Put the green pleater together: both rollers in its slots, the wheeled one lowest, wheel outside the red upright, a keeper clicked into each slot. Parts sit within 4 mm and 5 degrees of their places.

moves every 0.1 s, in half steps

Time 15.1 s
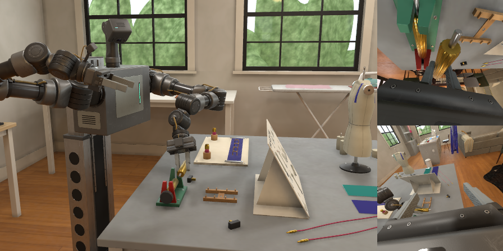C512 R454533545595532498498498400110e328529543 L491620596508578438597479485027e527563685

L434500497
L465516499
L490518502
L497506503498500501500
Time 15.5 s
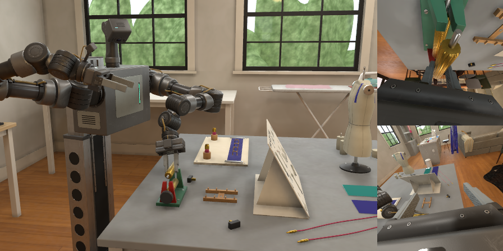C512 R454533545595532498498498400110e328529543 L482622595506579439597481485027e523565679

hold
hold
L498496501
hold
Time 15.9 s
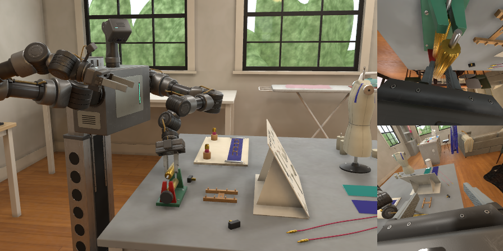C512 R454533545595532498498498400110e328529543 L482622595506579438597481485027e523565680

L500498500
L498506501
L496518502
L497524503
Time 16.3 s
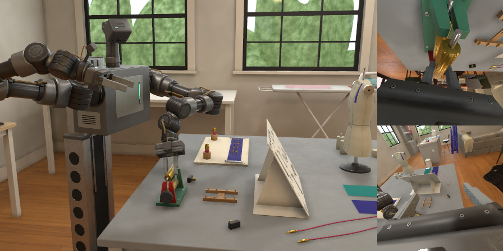C512 R454533545595532498498498400110e328529543 L481625595506579438597481485027e523567680

L499526503502498499500
L501528502
L498530501500500500500
L496530502
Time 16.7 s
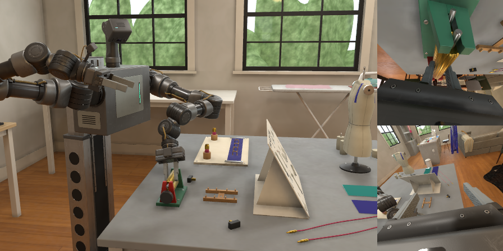C512 R454533545595532498498498400110e328529543 L482631595507579439597481485027e522571680

L497522503
L497512503
hold
hold
hold
